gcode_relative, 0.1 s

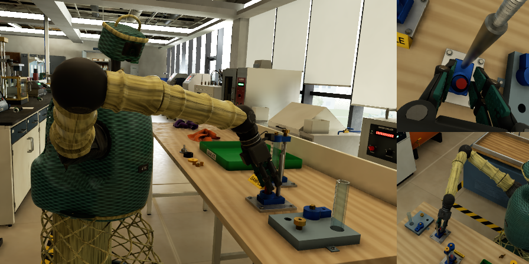R 710 -4 901, 35 36 -87, 71 -71 -1, 34. Base. Camera 980 -999 1216, -47 87 -16, 87 48 5

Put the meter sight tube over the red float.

G91 G1 X-1.1 Y-1.5 Z1.9
